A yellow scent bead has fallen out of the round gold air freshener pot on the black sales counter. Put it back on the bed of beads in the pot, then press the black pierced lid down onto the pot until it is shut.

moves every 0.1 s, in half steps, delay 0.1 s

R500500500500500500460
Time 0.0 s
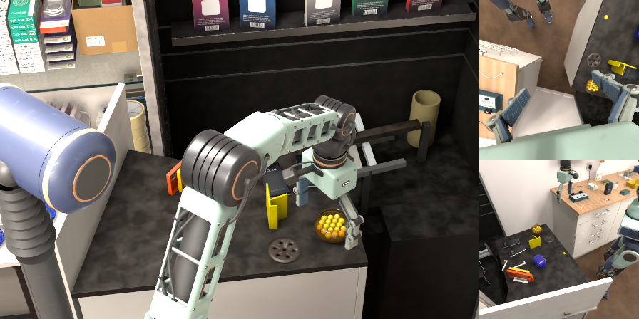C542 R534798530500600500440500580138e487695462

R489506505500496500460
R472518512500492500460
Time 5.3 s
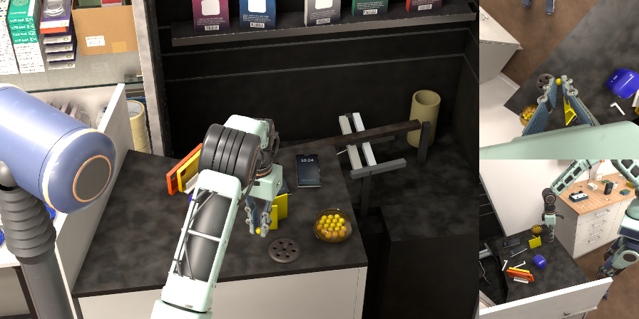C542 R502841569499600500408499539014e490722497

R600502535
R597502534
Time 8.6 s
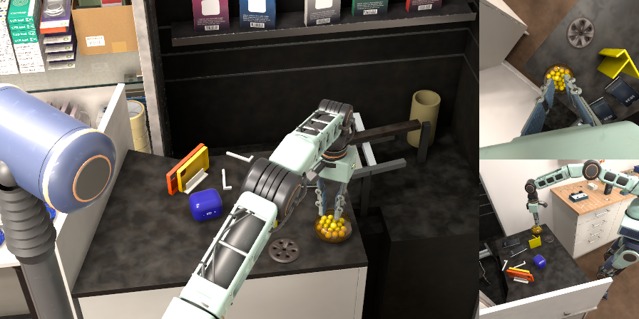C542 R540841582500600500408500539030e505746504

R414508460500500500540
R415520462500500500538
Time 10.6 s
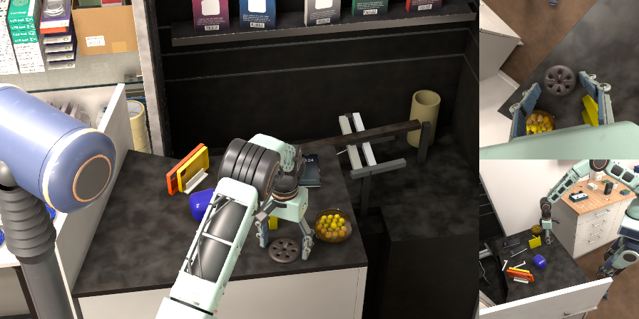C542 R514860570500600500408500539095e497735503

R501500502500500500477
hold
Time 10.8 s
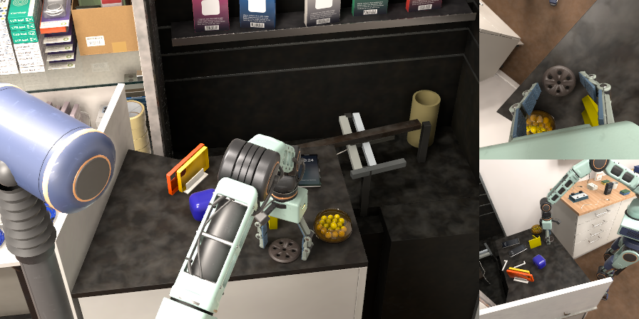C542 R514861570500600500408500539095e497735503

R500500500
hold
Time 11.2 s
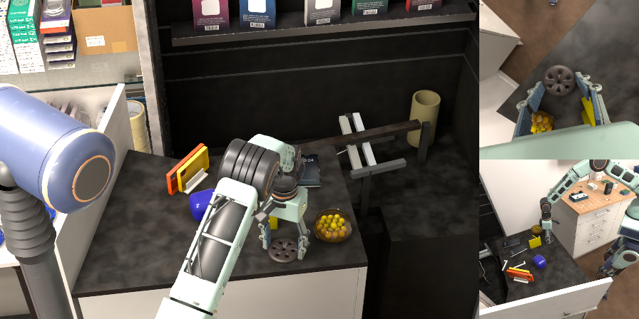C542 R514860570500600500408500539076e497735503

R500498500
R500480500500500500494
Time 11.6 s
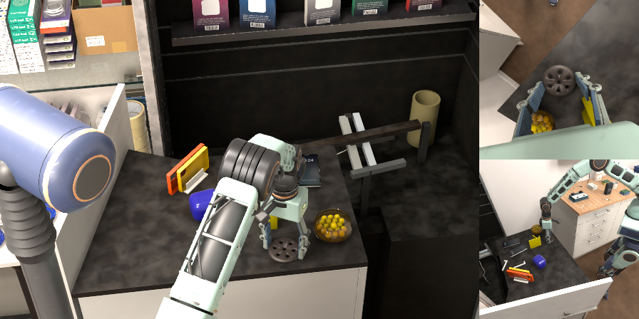C542 R514859570500600500408500539076e497734503

R504430502
R522432511
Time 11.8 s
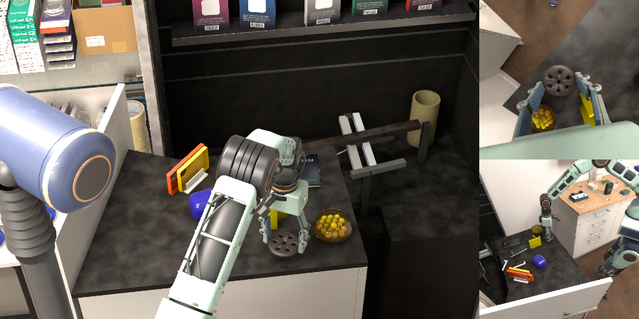C542 R514852570500600501408500539075e496730501

R545444522
R571472536
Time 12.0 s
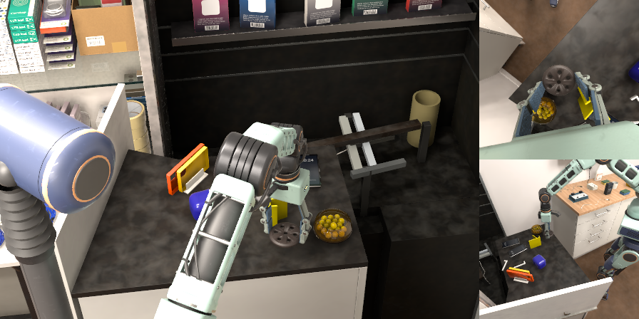C542 R516845571500600500408500539075e496727499

R587498544
R590512545
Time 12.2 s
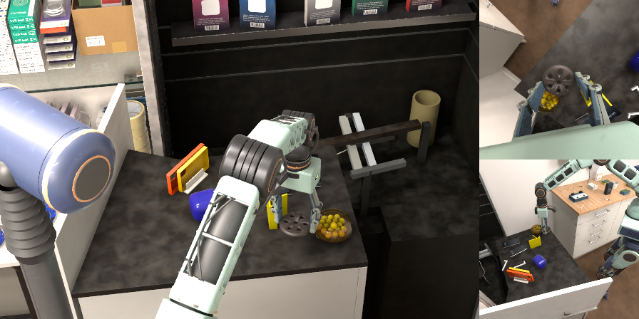C542 R523840575500600500408500539075e499731500

R583512542
R562508532
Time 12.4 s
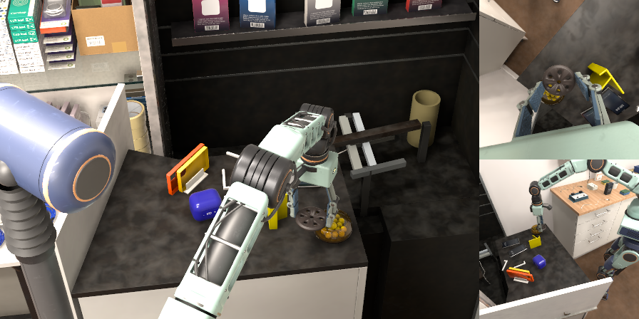C542 R533842580499600499408500539075e503741503

R543506523
R528502515
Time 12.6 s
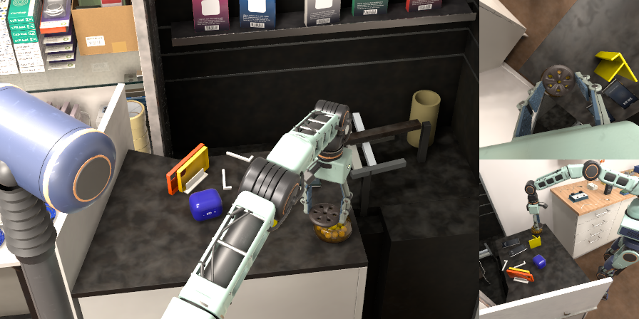C542 R540843583499600500408499540075e505750506

R516502509
hold
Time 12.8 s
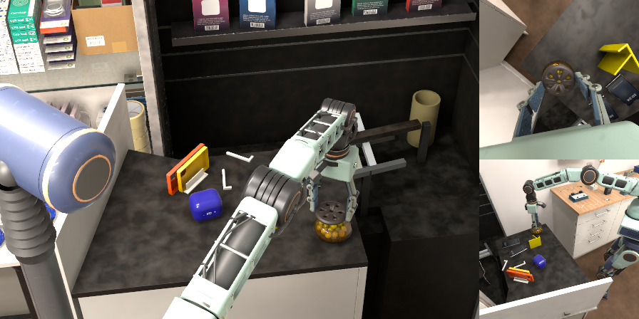C542 R543843585500600500408500540075e506756507

R501500502
hold
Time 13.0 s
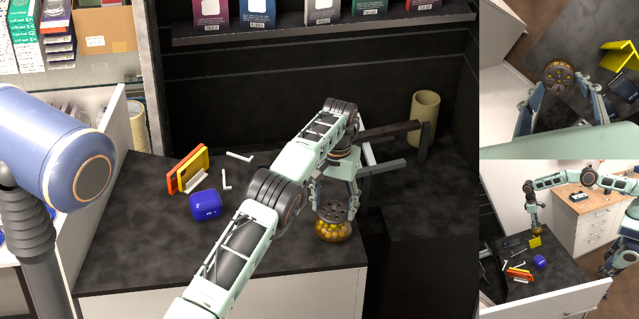C542 R544843585500600500408500540075e506757507

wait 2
R500510500
R501518502
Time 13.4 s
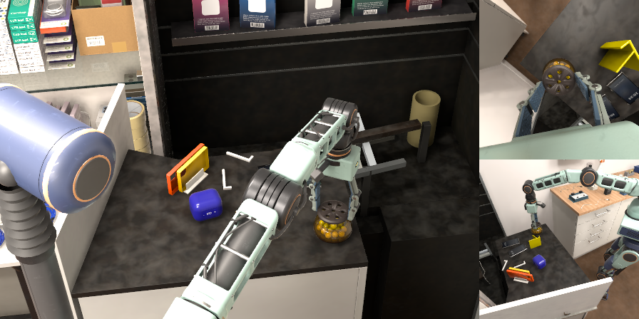C542 R544843585500600500408500540075e506757507

R501522502
R501520502
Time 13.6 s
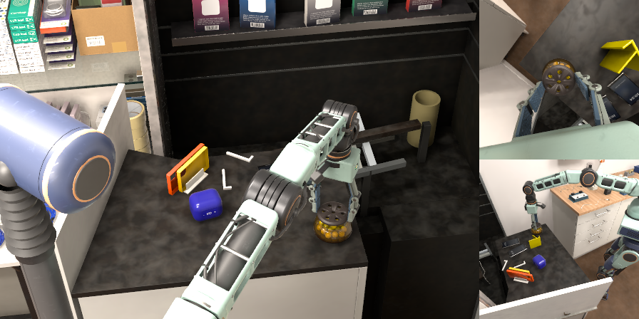C542 R544845585500600500408500540075e506758508

R500516500
R500512500
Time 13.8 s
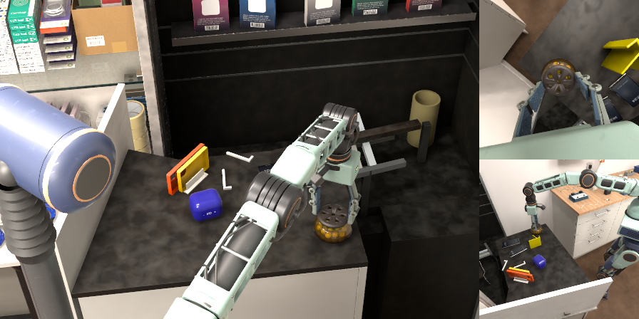C542 R545848585500600500408500540075e506760508

hold
R500504500500500500511
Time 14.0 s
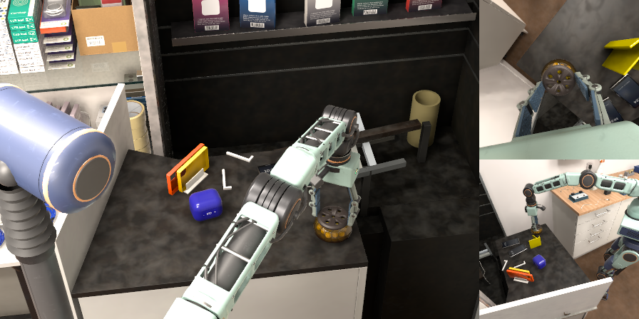C542 R544849585500600500408500540075e506761508

hold
hold
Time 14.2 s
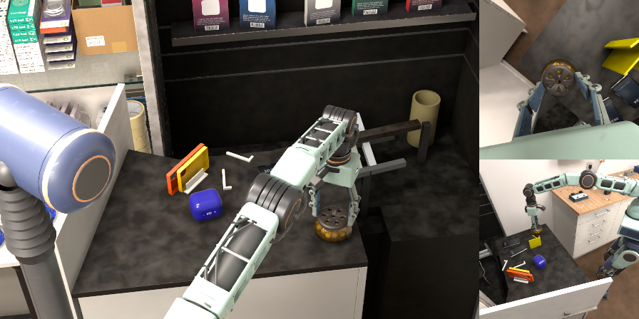C542 R545849585500600500408500540076e506761508

hold
R500498500
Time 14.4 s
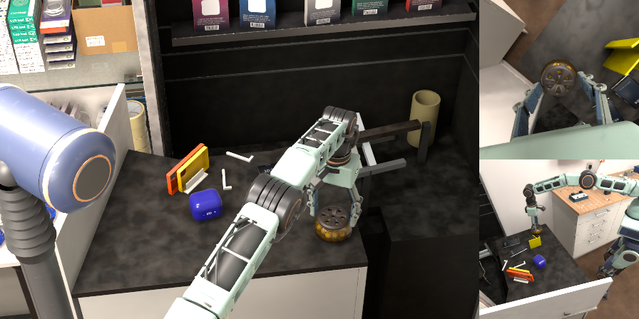C542 R545849585500600500408500540087e506761508

R500488500
R500478500
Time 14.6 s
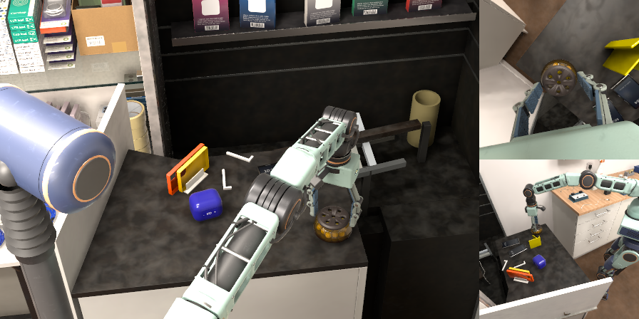C542 R544849585500600500408500540087e506761508

R499476498
R499482498
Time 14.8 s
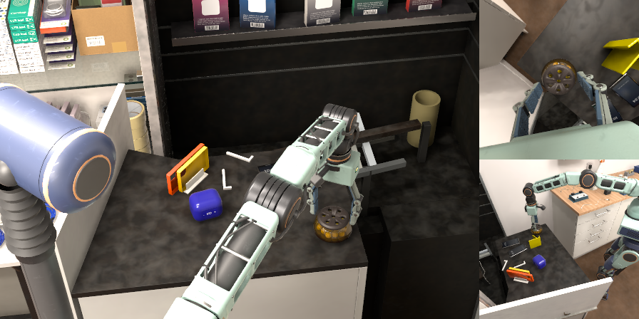C542 R544847585500600500408500540087e506759508

R500490500
hold
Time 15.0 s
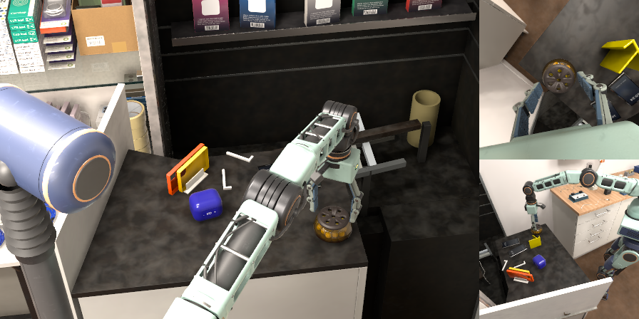C542 R544845585500600500408500540087e506758507

R500500500
R500500500500500500460
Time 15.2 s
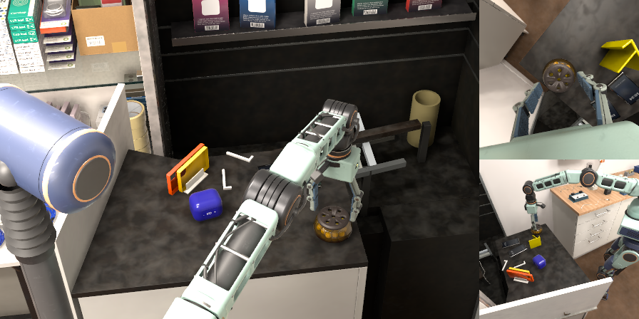C542 R544844585500600500408500540087e506758507

R500500500500500500460
R500500500500500500460
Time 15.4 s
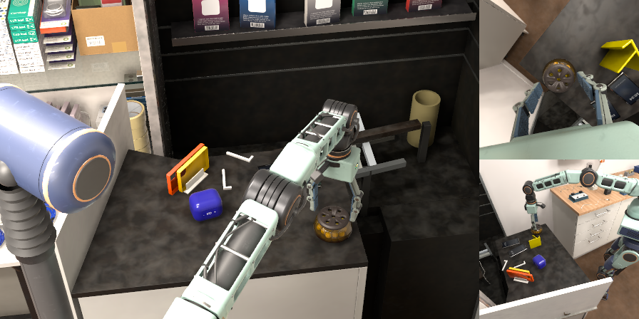C542 R544844585500600500408500540086e506758507

R500500500500500500460
R500500500500500500466
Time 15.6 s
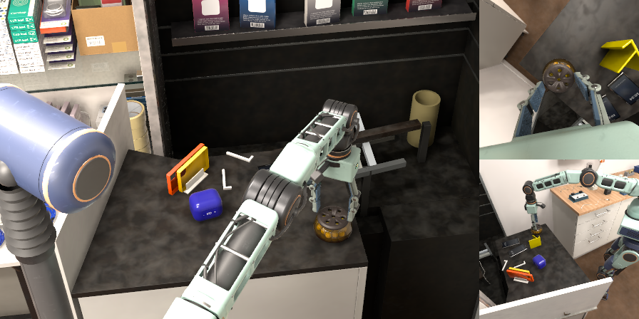C542 R544844585500600500408500540068e506758507

hold
hold
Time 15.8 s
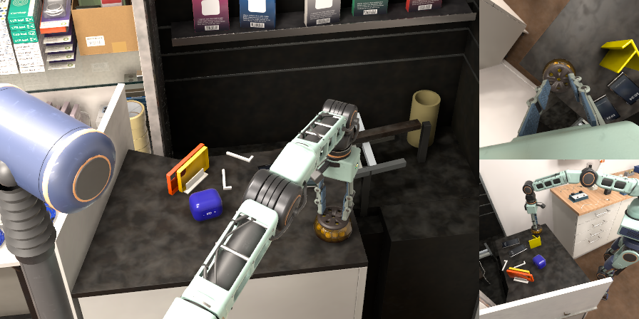C542 R544844585500600500408500540040e506758507

hold
hold
R500508500
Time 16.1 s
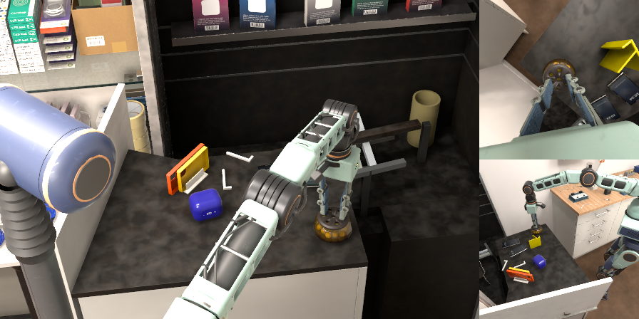C542 R544844585500600500408500540034e506758507

R500516500
R500520500
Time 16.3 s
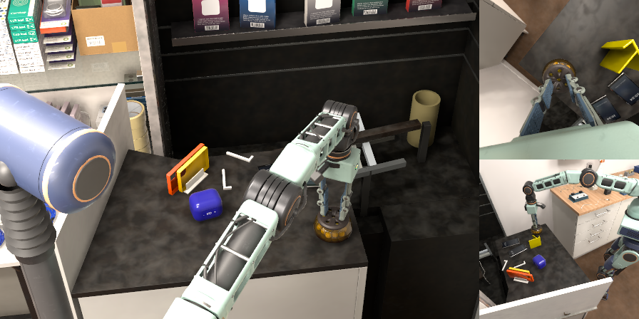C542 R544846585500600500408500540034e506758507

R500520500
R500528500
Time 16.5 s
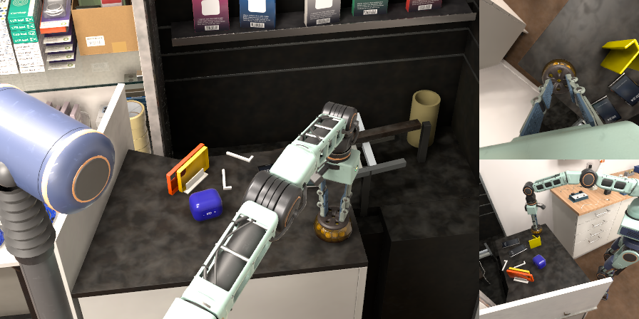C542 R544846585500600501408500540034e506759508

R500532500
R500536500
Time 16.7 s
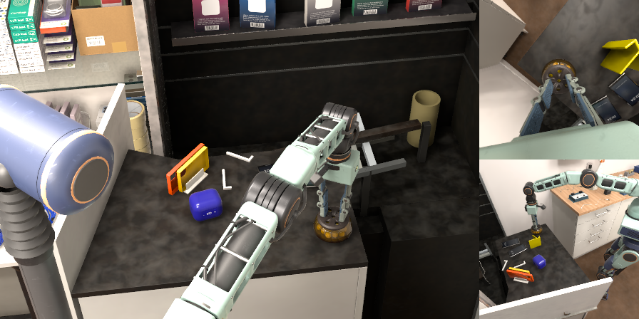C542 R544846585500600501408500540034e506759508

R500538500
hold
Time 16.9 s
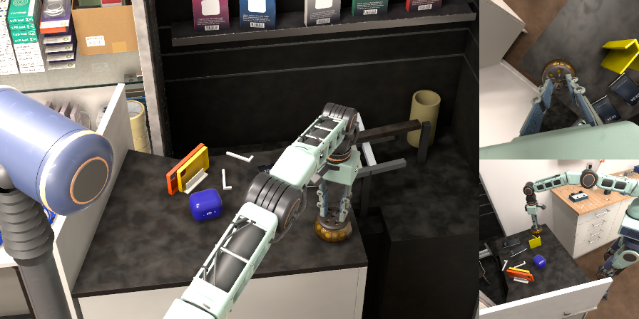C542 R544846585500600501408500540034e506760508

R500536500
R500518500
R502496499
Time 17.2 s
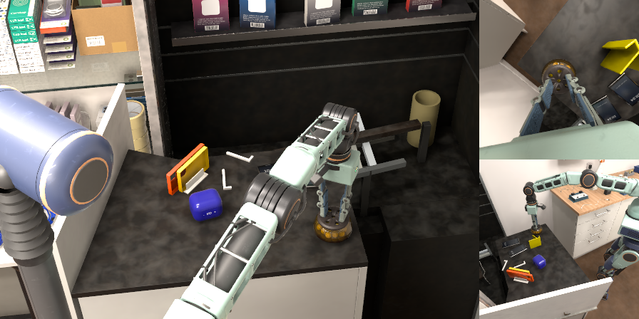C542 R544846585500600501408500540034e506760508

R498460494
R495424486
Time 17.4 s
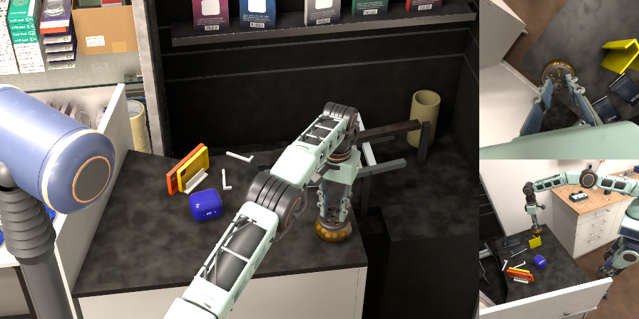C542 R544846585500600500408500540034e506759508

R494406477
R493418473500500500540
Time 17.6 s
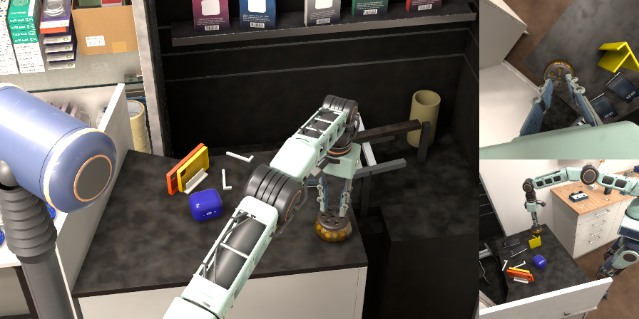C542 R544838584500600500408500540034e506752506

R494436477498500501540
R493454480498500501540
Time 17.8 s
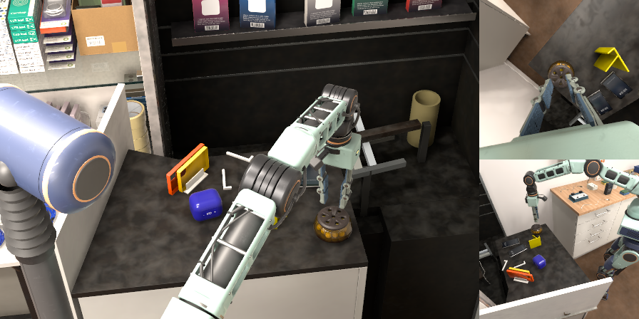C542 R543829581500600501408500540035e505743503

R496472488498500501540
R497484492500500500540
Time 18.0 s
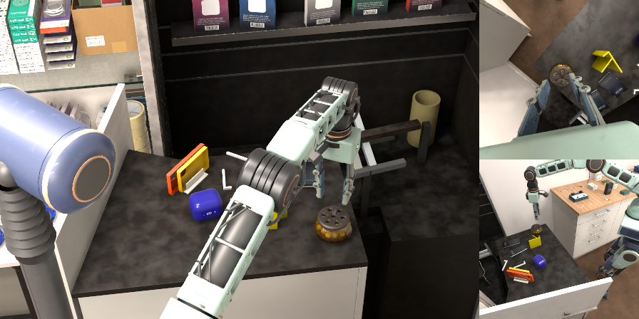C542 R542824579500600500408500539055e505738501

R499492496500500500540
R499498498498500501540
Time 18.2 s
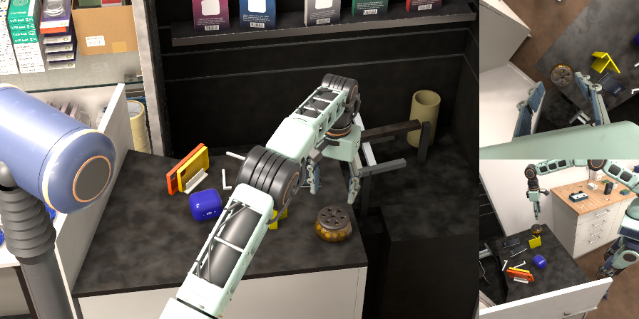C542 R542822578500600500408500539083e505736500

R501500502498500501540
R500502500500500500527
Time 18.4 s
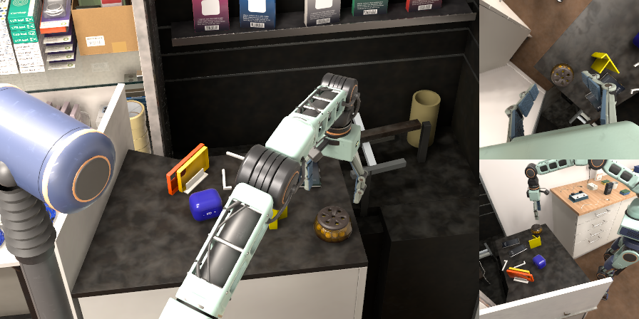C542 R542821578500600500408500539112e505736500

hold
hold
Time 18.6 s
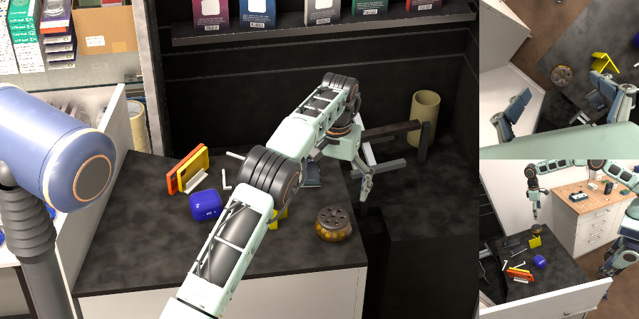C542 R542822578500600500408500539138e505736500

hold
hold
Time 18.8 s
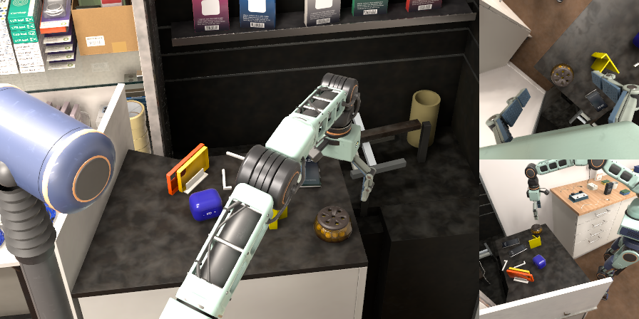C542 R542821578500600500408500539138e505736500

hold
hold
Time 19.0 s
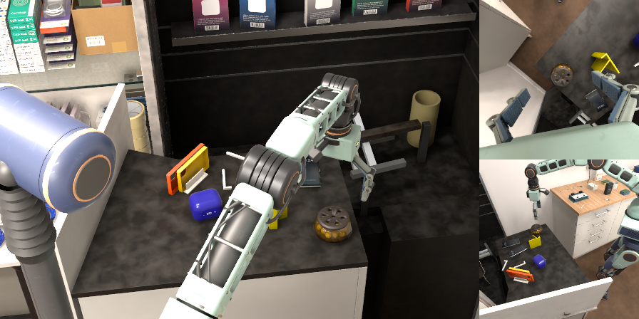C542 R542821578500600500408500540138e505736500

hold
hold
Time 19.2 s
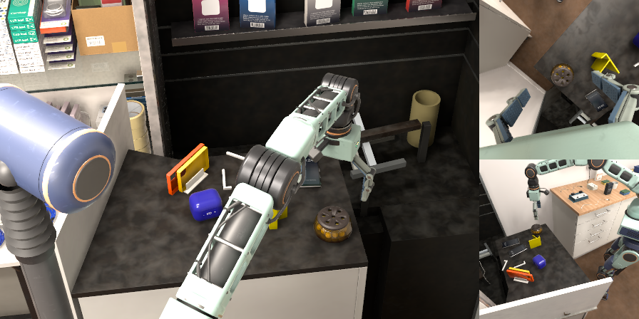C542 R542821578500600500408500540138e505736500

hold
hold
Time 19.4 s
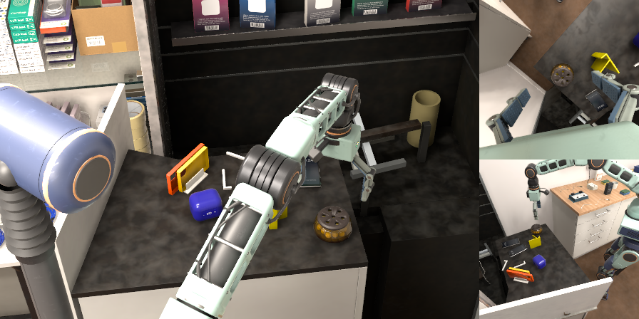C542 R542821578500600500408500540138e505736500

hold
hold
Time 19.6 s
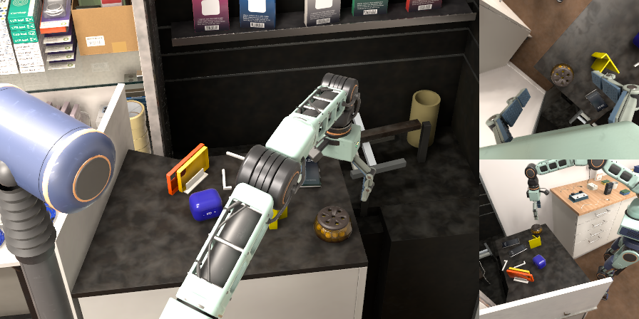C542 R542821578500600500408500540138e505736500

done
